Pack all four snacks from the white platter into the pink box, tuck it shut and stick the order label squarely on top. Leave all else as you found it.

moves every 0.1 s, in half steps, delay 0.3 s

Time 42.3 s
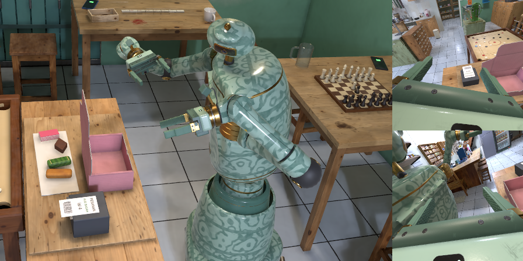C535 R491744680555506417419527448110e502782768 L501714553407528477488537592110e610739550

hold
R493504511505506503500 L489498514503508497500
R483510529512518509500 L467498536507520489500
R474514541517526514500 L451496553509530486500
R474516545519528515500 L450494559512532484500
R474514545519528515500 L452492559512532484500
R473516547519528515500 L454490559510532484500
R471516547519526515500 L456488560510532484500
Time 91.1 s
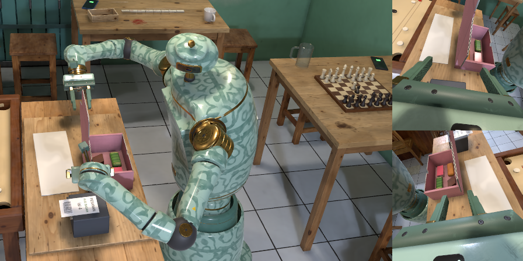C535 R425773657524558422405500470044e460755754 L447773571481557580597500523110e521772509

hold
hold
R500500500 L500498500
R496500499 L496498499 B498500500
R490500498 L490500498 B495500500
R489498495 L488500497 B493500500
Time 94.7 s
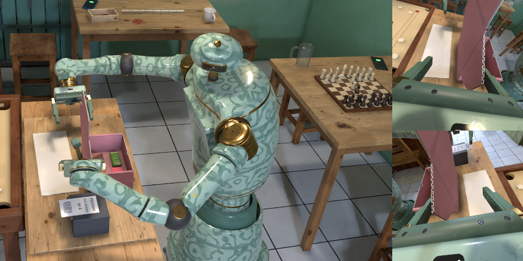C535 R423775641530549418406501466109e460763732 L439774583483549585598500520110e517772528

R550504460502516500500 L519504562498484500500
R535504452502518500500 L505504561500482500500e502532521
R521506451500520500500 L492506556500482500500
R510506455500518500500 L486506544500482500500
R504504472500510500500 L488504526
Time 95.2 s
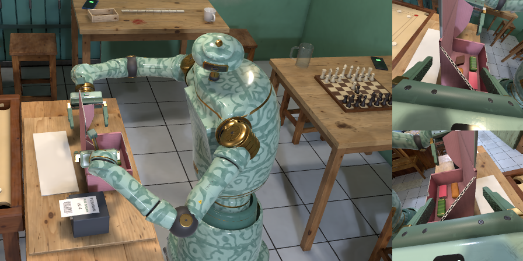C535 R437775633524547415404500473109e465767737 L447774596476547585596500527110e522779528

L495502511500496500500
hold
R502500498500500500500
hold
R502500498500500500460 L502502502500502500460
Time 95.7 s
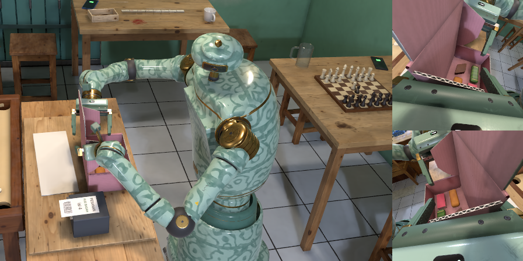C535 R440776624513547413401500486109e464769734 L445775606465547581592500539110e521784532

R502500498502500500460 L502502502498502500460
R502500498502498500472 L502502502498502500462
hold
hold
hold
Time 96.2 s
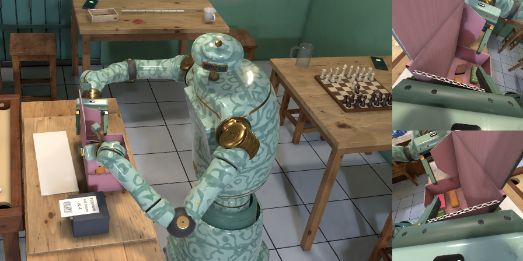C535 R440776624512546412401500487081e464769735 L445775606464546581592500540089e521784532

R504500499502500502500 L503500507498502502500
R510504500497500516500 L508504508493502513500
R518508502494498529500 L516508510490502526500
R522510503492498535500 L520512511488502534500
R520512502492498537500 L520514511488502534500
R520514502492498537500 L518516510488502534500
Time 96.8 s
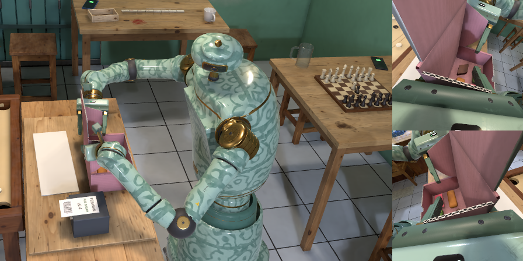C535 R441776624510546412401496487071e465769736 L446775606463546581592504540071e523784532

R518516502492498537500 L516516510488502534500
R516518500492498535500 L514518509488502534500
R516520500492498535500 L514520509488502534500
R516520500492498535500 L514520509488502534500
R515520499493500533500 L512520509489500532500
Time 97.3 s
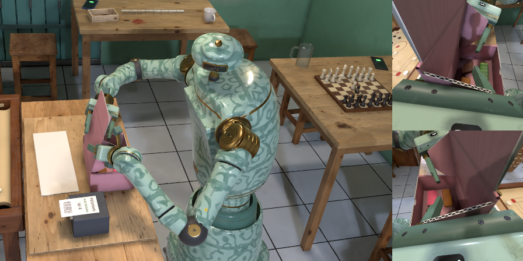C535 R445779625496539408408463488071e471773742 L450778607449539577585537538071e532790530

R511514498496500520500 L507514508492500519500
L503508507
R503504497502500500500
hold
hold
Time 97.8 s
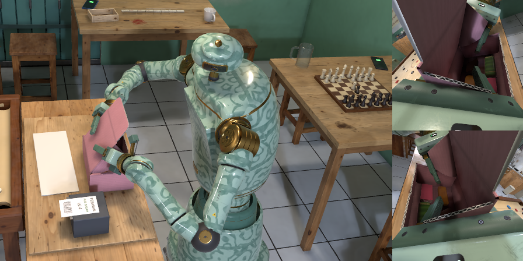C535 R448783626486529405422438492070e476776747 L453782608439528574570563534070e542795530

R503504497502500500510
R503504497502500500509
hold
hold
R501500504504500501500
R505488542506496501500
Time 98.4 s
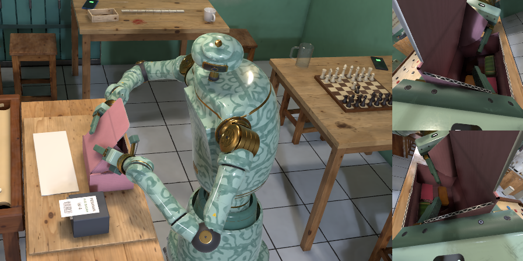C535 R448783626486529405422437492079e476776747 L453782608439528574570563534070e542795530

R508476584510492502500
R509466608512490503500
R508462604512488501500
R501452570514492491500
R490442535519498480500
R483434511523502472500
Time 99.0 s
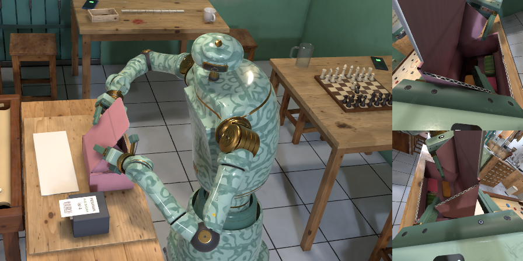C535 R450779640491534406423438485079e482766758 L453782609439529574571562533070e541795530

R481434502523504468500
R480436498523506468500
R479436495523506470500
R481436492521506470500
R487442483521506468500
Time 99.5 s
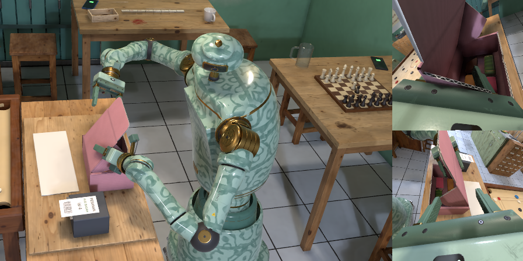C535 R448764649500549413414456475079e480756759 L453782609439529574571562533070e541795530

R500460455519504469500
R513482423515502469500
R525504405511500470500
R535520407509500469500
R548544439506500471500
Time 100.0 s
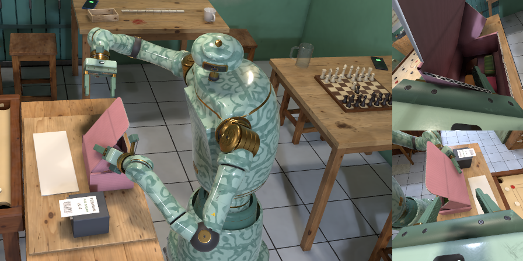C535 R444749644513563423404488474079e465748744 L453782609439530574571562533070e541795530

R555566473507502469500
R542572495507502467500
R521570497509500467500
R499568496506500481500
R482564496501500494500
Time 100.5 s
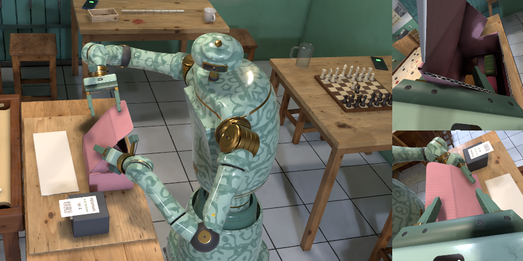C535 R454757626531563429405518474079e456752728 L453782609439529574570563533070e541795530

R482544498
hold
hold
hold
L502498500498500500509
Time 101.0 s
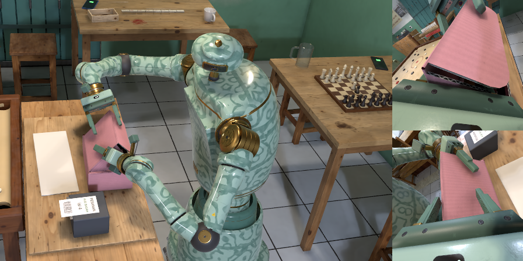C535 R454771625542560432410535475080e457760726 L453782609439529574570563533069e541795531

hold
hold
L500500500
L503498495
L525490469496504499500
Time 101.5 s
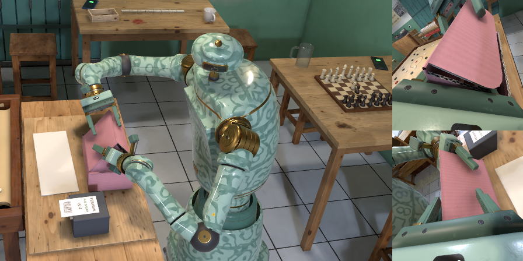C535 R454771625541560432409534475080e457760726 L453782609440529574571563533078e541795530

L550478439493508496500e550462450
L562470424493510494500
R500504502499500506500 L556468424494508489500
R503518503496500518500 L528472439500502480500
R507530504492500529500 L502476455506496471500
